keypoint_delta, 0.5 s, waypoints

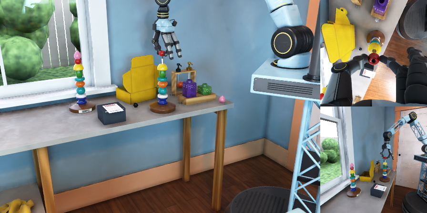R 10 336 1749, -2 100 6, 67 6 -74, 29, tips 0 -27 176, 30 99 175, 0 26 177, -30 99 175. Camera 666, 0 35 94, 100 1 0

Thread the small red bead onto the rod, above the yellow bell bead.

R500536500510501490490499511t500513496i500500500m500483495r500500500
